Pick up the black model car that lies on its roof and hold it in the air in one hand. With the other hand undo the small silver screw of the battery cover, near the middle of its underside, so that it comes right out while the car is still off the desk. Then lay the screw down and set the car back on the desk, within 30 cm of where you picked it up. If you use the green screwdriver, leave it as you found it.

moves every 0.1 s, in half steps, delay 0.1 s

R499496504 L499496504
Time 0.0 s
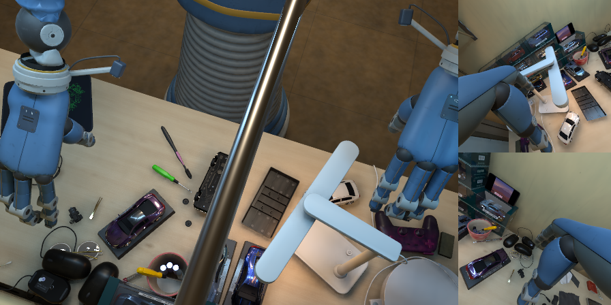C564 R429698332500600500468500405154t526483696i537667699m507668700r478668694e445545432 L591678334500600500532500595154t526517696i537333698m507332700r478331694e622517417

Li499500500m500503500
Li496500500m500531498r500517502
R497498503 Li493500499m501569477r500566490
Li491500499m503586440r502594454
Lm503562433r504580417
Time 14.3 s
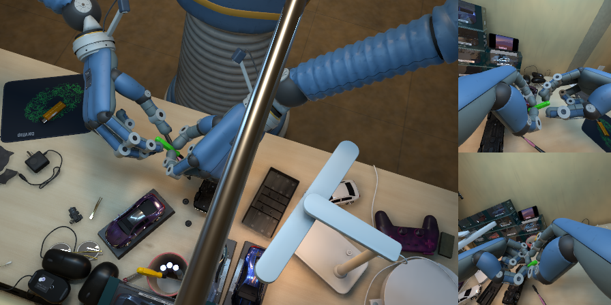C564 R472705360573559467462495408028t526548698i542602700m511602700r482565606e357620471 L481714355433571523532500595000t529442676i533411678m511429602r481431590e616595370

R506502500497500497500
R504500501
hold
hold
hold
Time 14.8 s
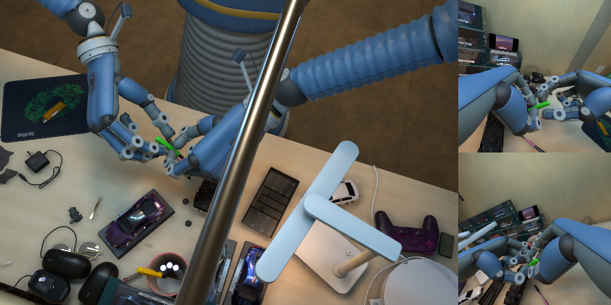C564 R473707360574557466462495408028t526548698i542602700m511602700r482565606e358624471 L481714356433571523532500595000t529442676i533411678m511429602r481431590e616595370

Rt500505500i500495500m500496500
Rt500506500m500495500
Ri500494500m500495500
Rt500505500i500494500m500495500
Rt500505500i500494500m500495500
Rt500505500i500494500m500495500
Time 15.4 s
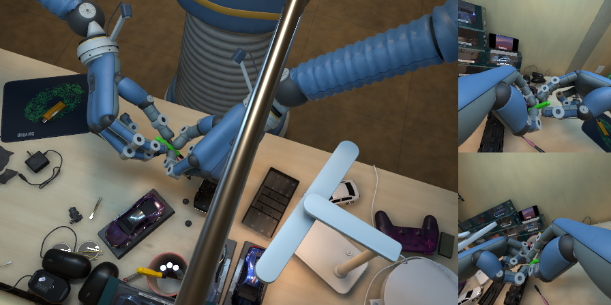C564 R473707360574557465461495408016t526554698i542595700m511596700r482565606e358624471 L481714356433571523532500595000t529442676i533411678m511429602r481431590e616595370

Rt500505500i500494500m500495500
Rt500499500i500494500m500495500
Rt500501500i500497500m500499500
Rt500506498i499498499m500498499r500500499
Rt501512497i499498498m500498498r500500495
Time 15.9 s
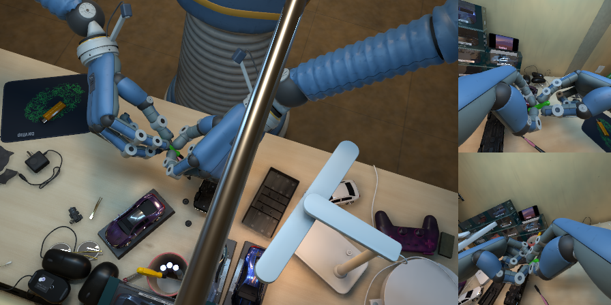C564 R473707360574557465461495408006t526556699i542586700m511590700r482565606e358624471 L481714356433571523532500595000t529442676i533411678m511429602r481431590e616595370

Rt501509497
Rt501508498m500496498r500500495
Rt501508498r500500495
hold
Ri500498500m499495498r500501496
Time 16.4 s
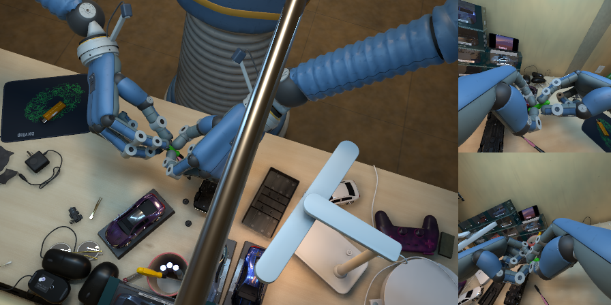C564 R473707360574557465461494408003t527560698i541586699m511591700r482565600e358624471 L481714355433571523532500595000t530441676i533410678m511429602r481431590e616595370

Rt500509497r500501496
Rm499494497r500501496
Rt501509497i499497499r500501496
Rm500493497r500501496 Lt500496499i500503501m500499500
Rr500502497 Lt500507510i497486514m500500502
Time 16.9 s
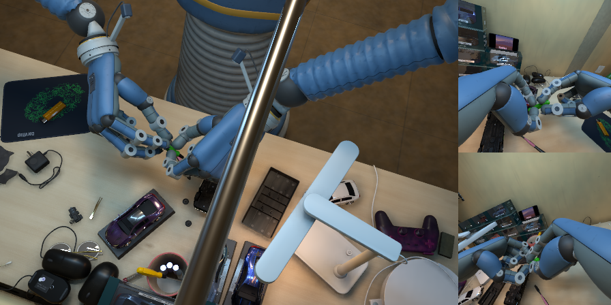C564 R473707360574557465462494408001t526561698i541584699m511591699r482566593e358624471 L481714355433571523532500595000t530441676i533410678m511429602r481431590e616595370

Lt495531522i494455523m500501508r500502504
Lt494560522i493434517m500502513r500502508
Lt499565510i497440503m500501514r500500511
Lt501543499m500500510r500501509
Rt498509498r499501500 Lt502519496r500502508
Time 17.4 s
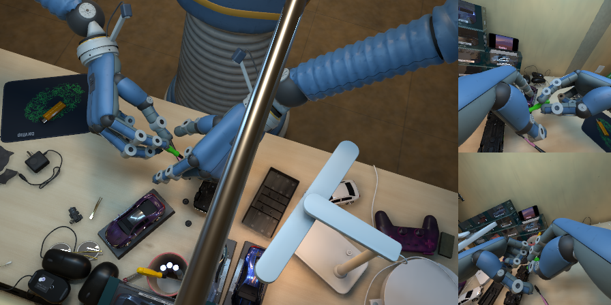C564 R473707359574557465461494408000t528561697i541584699m511590699r482568590e358624471 L481714356433571523532500595083t525496701i525345701m511430614r482433598e616595370

Lt500508498
Lr500501503
L501496501t499492501i500503501
Rt498507498i500499500m500495498 L508488500t499482501i500511502
L517480496t500483501i500511502
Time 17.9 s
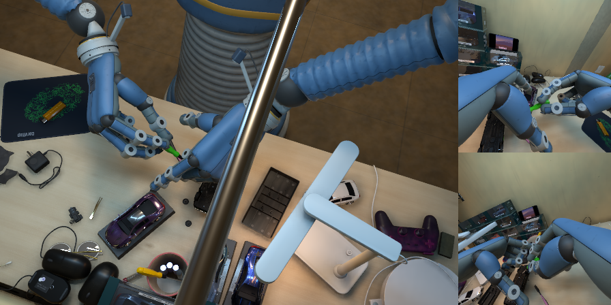C564 R473707360574557465461495408000t528561698i541584699m511590699r481569590e358624471 L481714356433571523532500595108t527516697i526334698m511430619r482435606e616595370

L528470496497502497500t500488500i500511501
R500496503 L535464494493504496500t500486500i500512500
R496486507502502507500 L541466497485510492500t500485500i500512500
R491474510504502517500 L540470501480516490500t500487500i500511500
R485456513506504529500t497508497m500494497e507408469 L534478507472520486500t500496500i500511500
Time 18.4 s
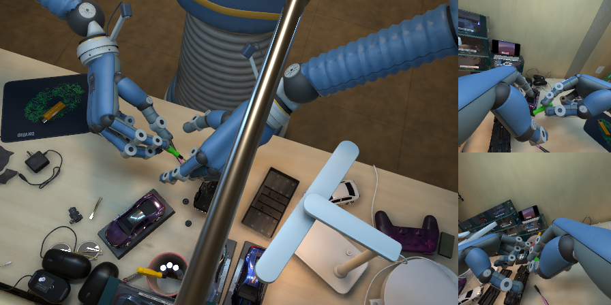C564 R473707360574558465461495408001t528561698i541584699m511591699r481569590e358623471 L486709354435573521534503594071t526489698i526355700m511430619r482435606e621590372

R481448518508504539500t497510497i500498499m499493497e516382458 L530488511468524485500t500497500i500511500
R481444521511504545500t498511496m499492497e526362453 L525494514467524483500i500501500r500500499
R480444522511502548500 L523496513467524483500t500501500i500501500r500501500
R483448522512502549500 L523498516467524483500t500499500i500502500r500501500
R483450519512502549500t497509497 L523496516464526483500t500495500i500509500m500500497r500500498
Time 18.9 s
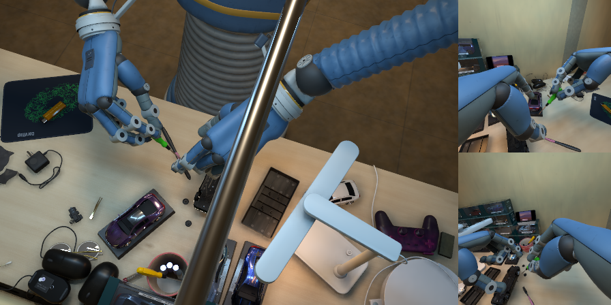C564 R468698363556575466460489409000t528562697i542584699m510591700r481569590e360601464 L493707355445583513549519585060t527483698i526364700m511430619r482435606e621581374

R485454519514502547500 L523496516462526482500t499500500i500500499m500500501r500499500
R485456519512502549500 L525496517464526481500t500501500i500499500
R487458520512504549500e591378447 L523498516465524482500t500502500i500498500
R487462520511504550500 L523498516467524483500r500500501
R488468519511504545500 L524500519467524483500
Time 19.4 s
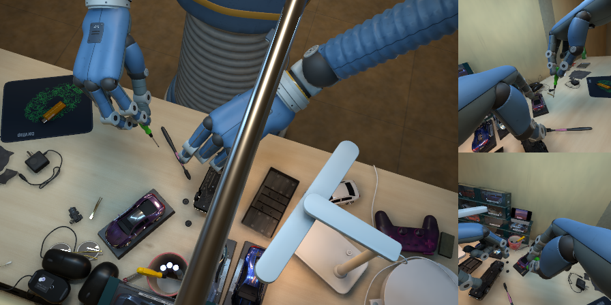C564 R463690367528592471462483409000t527562697i542584699m510591700r481569590e374573454 L499707357457590498567533567058t526482698i526367700m511430620r482435606e617573375

R491476513509504538500 L525498517465526482500
R493484510508514524500 L524500519465526482500
R496492507506530508500 L524500519464526481500
R499496504505552494500 L524500519464524481500
R501500501505574486500e562526440 L524500519464526481500
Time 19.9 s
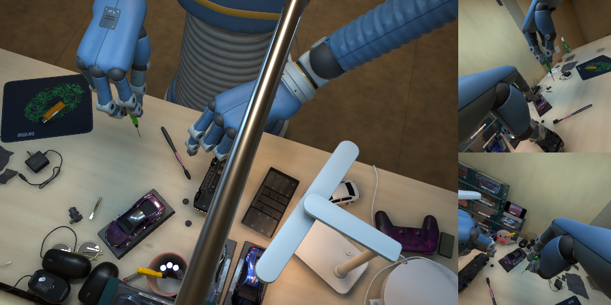C564 R460686370504597476459480411000t527562697i542584699m510591700r481569590e390559446 L505708359466592481581539543057t526482698i526368700m511430620r482435607e612567376

R501500501505594480500 L523502516465524482500
R503500500505608477500 L522506515467524483500
R504500501505616477500 L519512512467524483500
R504500501506618476500e562562443 L512518508465524482500
R503500503504618474500 L503526503464524481500
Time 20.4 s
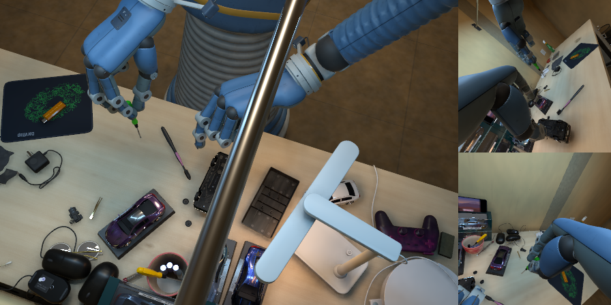C564 R460686369503597476410492456000t527562697i542584699m510591700r481569590e404565434 L510709361471588462591537517057t526482698i526368700m511430620r482435607e604563376

R500502503504618474500 L496532499464524481500
R499502501504618474500t496509497m500491496 L493536493465524482500
R499500501506618473500 L491538492465524482500
R500500503504618471500 L494540492465524482500
R499500501504618471500e484562491 L493540493465524482500
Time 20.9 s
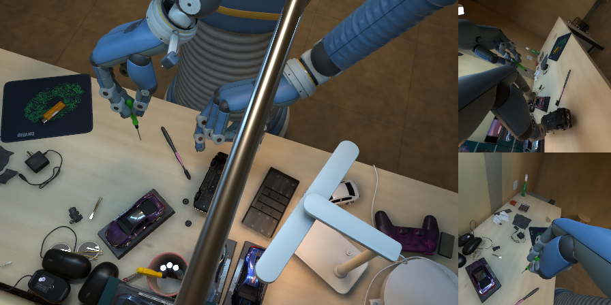C564 R460686369501597477410510541000t526562697i542584699m511590699r481569590e411577426 L511716359474579444596526492057t526482698i526368700m511430620r482435607e589567374

R497500503504618471500 L494540492465524482500
R496500502504618471500 L492540490465524482500
R496500502501618472500 L495538490467522483500
R496500502501618472500 L494534492470520486500
R496500502503618470500 L496524496477514490500
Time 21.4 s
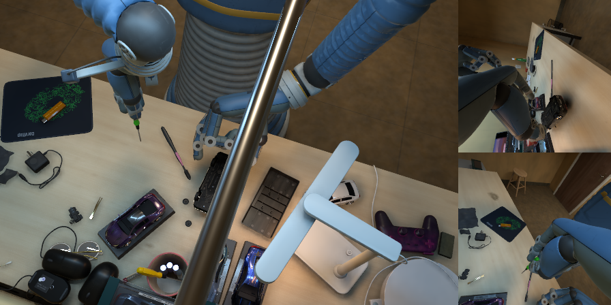C564 R460687369500598479477520595000t525563697i542584699m511590699r481569590e405587426 L509724355471566431595510470057t526482698i526368700m511430620r482435607e575575372

R494500503503618470500 L497518497484510491500e474524498
R494498503501618469500 L497508500491506495500
R495500506501618469500 L499502501
R495498506501618469500t500509497i499498499e381536592
R495498506503618467500
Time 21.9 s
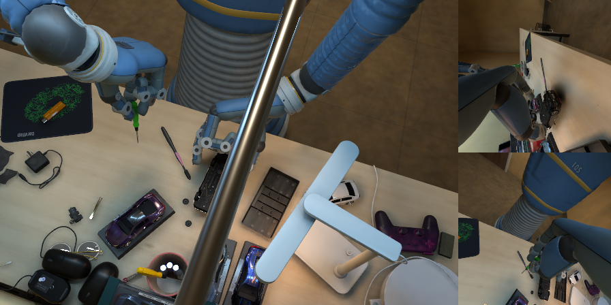C564 R460688369500598480561516578000t525563697i542584699m511590699r481569590e386592437 L508728354469559425592500461057t526482698i526368700m511430620r482435607e570579372

R496496504501612469500
R499496504500604470500
R500496506500586473500
R500496506500566479500
R502496504501540484500
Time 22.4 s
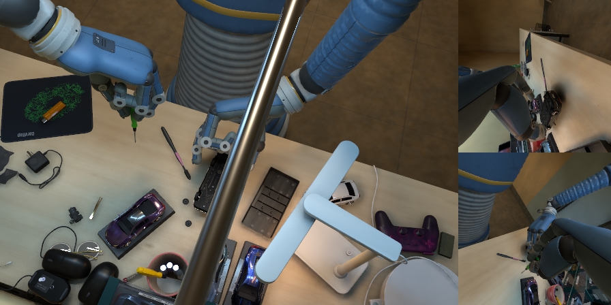C564 R459688369501598480600500509000t525563697i542585699m511590699r481569590e366593457 L508728354469559426592500461057t526482698i526368700m511430620r482435607e570579372

R501494501500520492500
R503496503
hold
Rt500507498
Rt500505499i500499500m500493497
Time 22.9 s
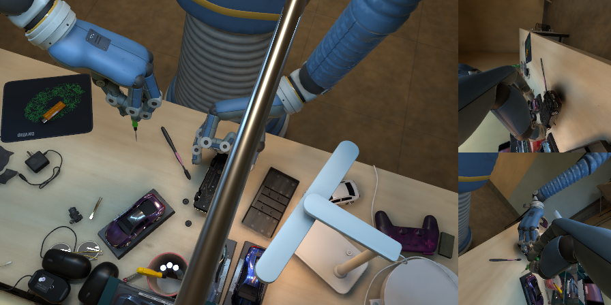C564 R459688369504598479599494491000t525563697i542585699m511590699r481569590e362592463 L508728354469559426592500461057t526482698i526368700m511430620r482435607e570579372

hold
Rm500494497
Rt500506498 L504498501
R504498501
hold
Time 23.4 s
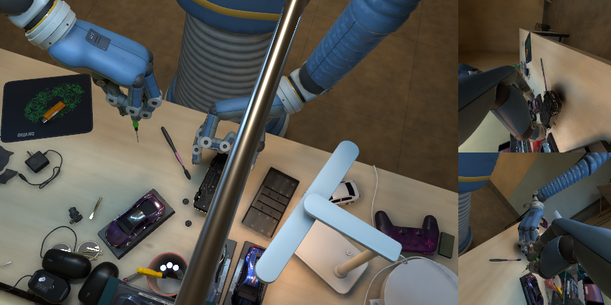C564 R459688369504598479599494491000t526562698i542585699m511589699r481569590e362592463 L508728354469559426592500461057t526482698i526368700m511430620r482435607e570579372

hold
hold
L501500499t500497500i500502500
L501506496i500503500m500500499r500500499
R501496501501502499500 L498514490t500494500i500506500m500500496r500500497
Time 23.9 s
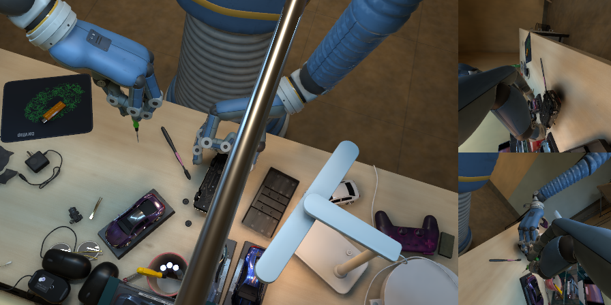C564 R459688369504598479599494491000t526562698i542585699m511589699r481569590e362592463 L509728354469559426592500461056t526481698i527369700m511430620r482435607e570579372

R501494501503504497500 L496524486t500498500i500502500m500500499r500501500
R500494500504504496500 L492532482t499500500m500500501r500500501
R500494503503504494500 L492538479t500501500i500498500
R500494503503504494500 L494536483t500501500
R500494503503504494500 L496530486
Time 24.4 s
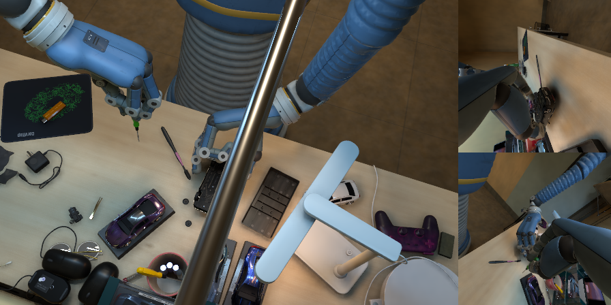C564 R459688369507598481599491489000t526562698i542585699m511589699r481569590e362593463 L507735350469559426592500461052t526479698i526372700m511430619r482435606e569584371

R501494501504504496500 L497520492
R501494501503504497500 L498514496
R501496501503504497500 L500506497
L501504499
L501500501
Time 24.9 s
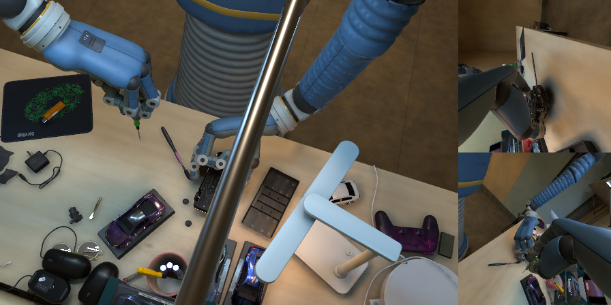C564 R459687369509598483598488486000t526562698i542585699m511589699r481569590e361594464 L506739348469559425592500461052t526479698i526371700m511430620r482435607e568589371

R501496501t501506498
hold
hold
Lt500495500i500505500
hold
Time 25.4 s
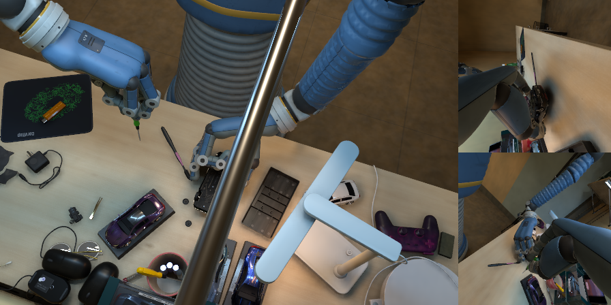C564 R459687369509598483598488486000t526562697i542585699m511589699r481569590e361595464 L506739348469559426592500461052t526479698i526371700m511430620r482435607e568590371

Lt500495500i500505500
Lt500496500i500505500
Lt500496500i500505500
Lt500496500i500505500
Lt500495500i500505500
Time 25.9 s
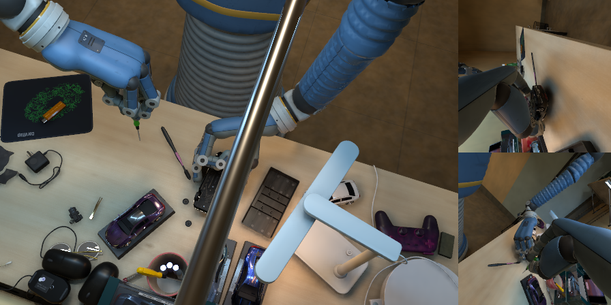C564 R459687369509598483598488486000t526562697i542585699m511589699r481569590e361595464 L506739348469559426592500461041t526472698i527380700m511430620r482435607e568590371

Lt500494500i500505500
Lt500494500i500505500
Lt500498500i500505500
Lt501487498i501512498m500500498r500500498
Lt502473494i503525494m500501495r500500495
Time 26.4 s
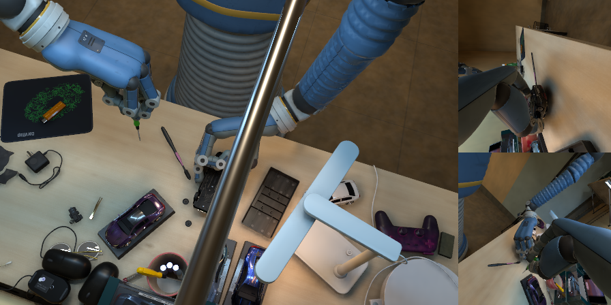C564 R459687369509598483598488486000t526562697i542585699m511589699r481569590e361595464 L506739348469559426592500461035t526467698i527384700m511430619r482435606e568590371

Lt503462490i505534490m500501495
Lm500501495r500500495
Lt503463491i505534491m500500495r500500495
Lm500500495
Lm500500495r500499496
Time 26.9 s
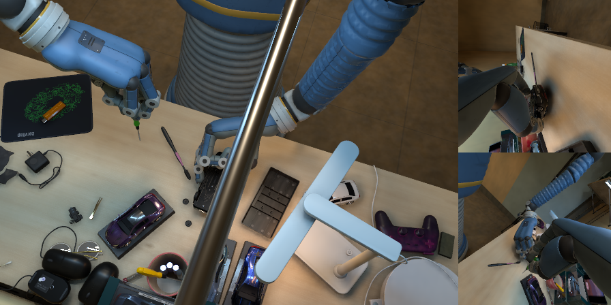C564 R459687369509598483598488486000t526562697i542585699m511589699r481569590e361595464 L506739348469559426592500461031t526465698i527386699m511431611r482435599e568590371

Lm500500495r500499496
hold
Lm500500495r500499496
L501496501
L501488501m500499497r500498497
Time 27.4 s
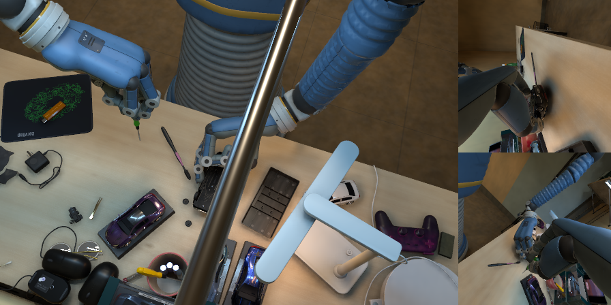C564 R459687369509598483598488486000t526562697i542585699m511589699r481569590e361595464 L506739348469559426592500461031t526465698i527386700m511431604r482434593e568590371

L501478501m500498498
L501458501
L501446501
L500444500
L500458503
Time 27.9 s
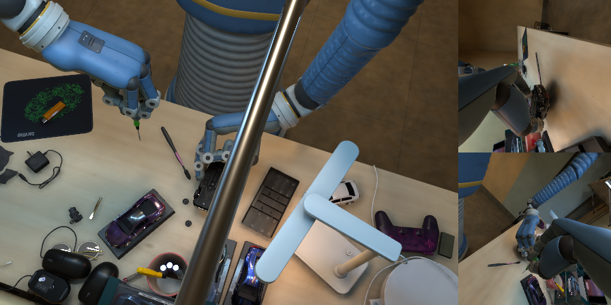C564 R459687369509598483598488486000t526562697i542585699m511589699r481569590e361595464 L506733348469559426592500461032t526465698i527386700m511429601r482432591e569585371

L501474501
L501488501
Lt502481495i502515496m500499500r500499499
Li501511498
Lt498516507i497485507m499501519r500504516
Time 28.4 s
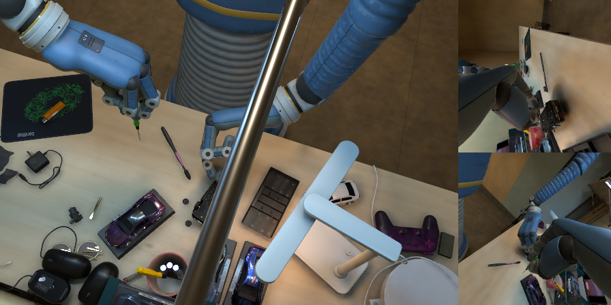C564 R459687369509598483598488486000t526562697i542585699m511589699r481569590e361595464 L506729348469559426592500461000t528434692i531414694m511428601r482431590e569579373

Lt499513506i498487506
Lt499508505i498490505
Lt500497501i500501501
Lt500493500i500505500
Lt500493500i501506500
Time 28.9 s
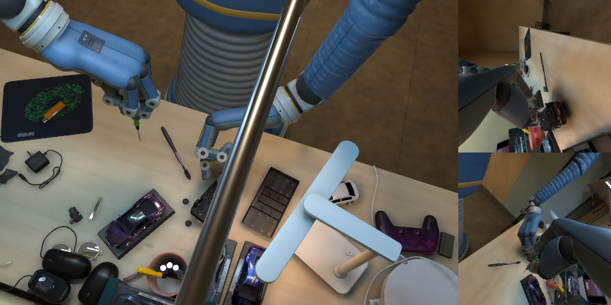C564 R459687369509598483598488486000t526562697i542585699m511589699r481569590e361595464 L506729348469559426592500461001t527443698i529404700m510430620r482436606e569579372

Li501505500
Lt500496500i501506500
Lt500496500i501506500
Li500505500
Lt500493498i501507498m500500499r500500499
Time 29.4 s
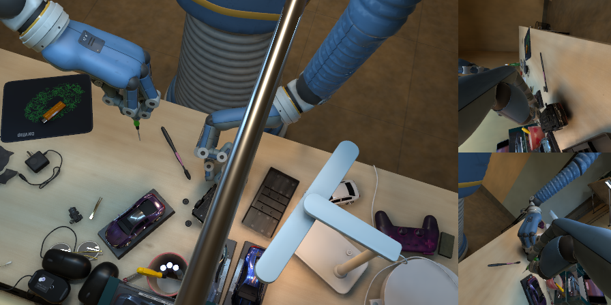C564 R459687369509598483598488486000t526562697i542585699m511589699r481569590e361595464 L506729348469559426592500461000t527436698i530412701m510430620r482436606e569579372

Lt502479492i503521492m500500495r500499496
Lt502478492i504521492m500501495r500500495
Rt502506498i499498499 Lt501487495i502513495m500501495r500500495
Lt500495498i501506498m501500495r500500495
Lt500499499i500502499
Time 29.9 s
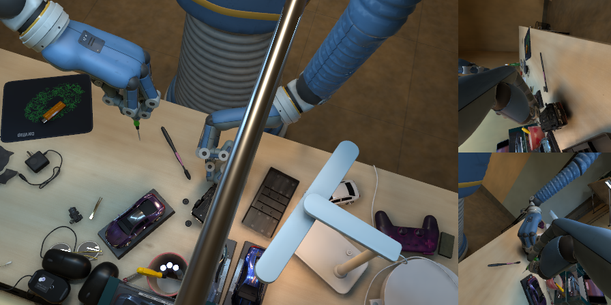C564 R459687369509598483598488486000t527562697i542585699m511589699r481569590e361595464 L506729348469559426592500461000t526434698i531414700m510430614r482435601e569579372

Rt500508498m500497499 L503496500t500514501i499487502m501500500r500500501
L504498498500502500500t500533502i498471502m500500506r500500506
L506498497499504501500t501539501i497457500m499500508r500500508
L508498497499506501500t500535500i497467499m499501505
L510498495497508500500t500519498m500500503
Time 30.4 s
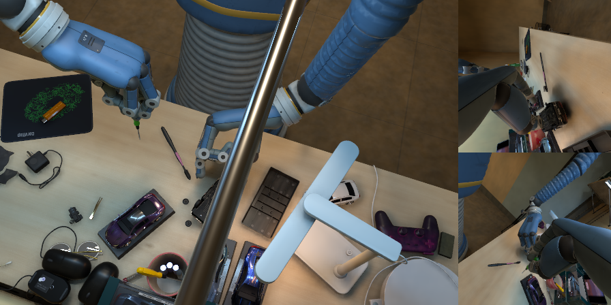C564 R459687369509598483598488486000t527562697i542586699m511589699r481569590e361595464 L507729347468559426592500460038t527468699i528379701m511430618r482435605e569579372

L511498494497510500500i499495499m500500501
L512498492497510500500t500502499
L511500491499510501500
L511500491497508503500i500501500
L511500491497508503500
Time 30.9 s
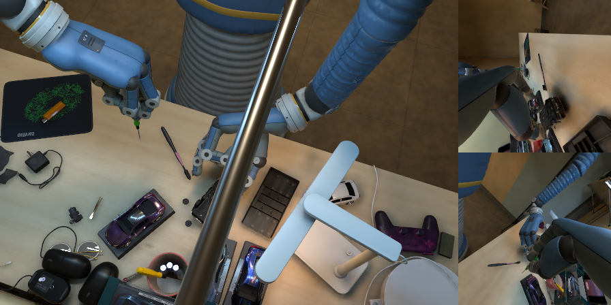C564 R459687369509598483598488486000t527562697i542586699m511589699r481569590e361595464 L508729346462557427589500454056t526481697i526369700m511430620r482435606e572580372

L512498492496508502500
L511498491497510500500t500499501
L510498492497510500500
L510498492497510500500t500499500
L510498492497508500500
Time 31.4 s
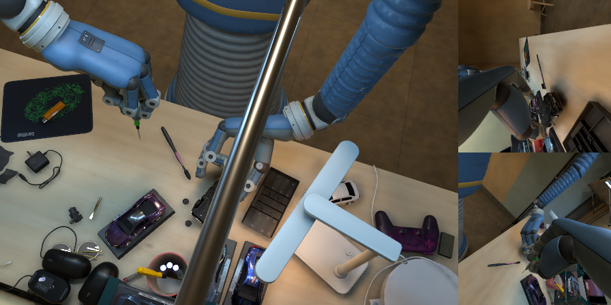C564 R459687369509598483598488486000t527562697i542586699m511589699r481569590e361595464 L510729344456556429585500448055t526481698i527370700m511430620r482435606e574581371

L510498492499508501500
L508498494499508501500
L508498494499506501500
L507498495497504500500
L506498497497502500500
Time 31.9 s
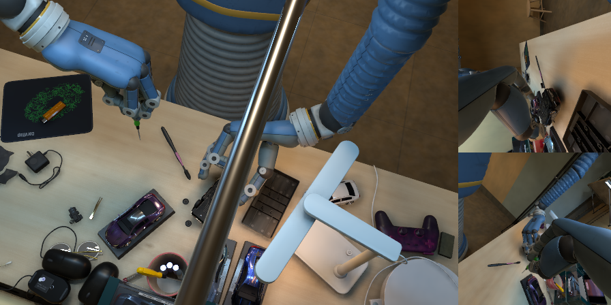C564 R459687369509598483598488486000t527562697i542586699m511589699r481569590e361595464 L511730342452554431582500443054t526480698i527370700m511430620r482435606e575582371

hold
hold
hold
L501502501
L499510501t500492500i500507499m500500498r500500498
L497522497t500497500i500503499m500499500r500501500
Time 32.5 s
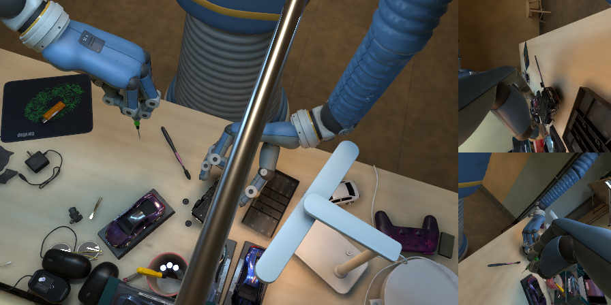C564 R459687369509598483598488486000t527562697i542586699m511589699r481569590e361595464 L512730342451554431582500442054t526480698i527370700m511430620r482435606e575582371

L494532495t501491500i501509500m500500499r500500499
L494538492t500502500i500499500m500500501r500500501
L491538492t500502500
L494532495
L496522496500500500500
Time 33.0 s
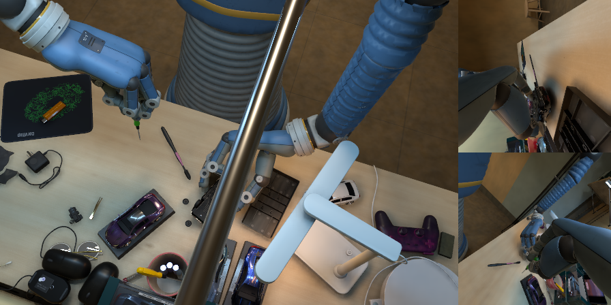C564 R459687369509598483598488486000t527562697i542586699m511589699r481569590e361595464 L510737340451553431581500442048t527476698i527374699m511430619r482435606e574589369

L499512499
hold
hold
L500498503
hold
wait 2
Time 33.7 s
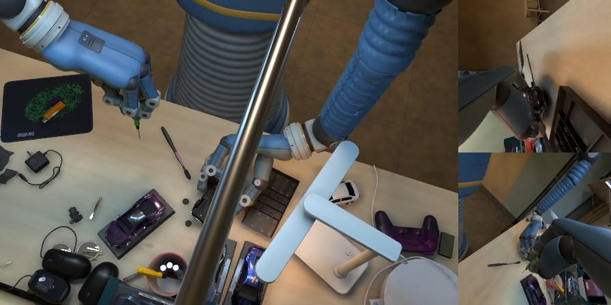C564 R459687369509598483598488486000t527562697i542586699m511589699r481569590e361594464 L509740339451554431581500442049t527477698i527374699m511430619r482435606e573593369

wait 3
Lt500493500i500505500
hold
hold
Lt500496500i500504500
Lt500496500i500504500
Lt500496500i500504500
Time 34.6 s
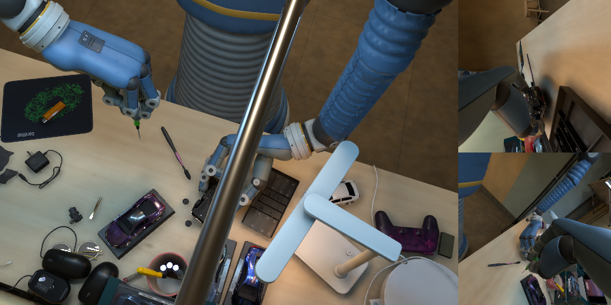C564 R459687369509598483598488486000t527562697i542586699m511589699r481569590e361595464 L510740339451554431581500442040t527470698i527378699m511430619r482435606e573593369

Lt500494500i500504500
Lt500499500i500504500
Li500499500
Lt501488498i501508499m500500498r500500498
Lt501477496i502518497m500501495r500500495
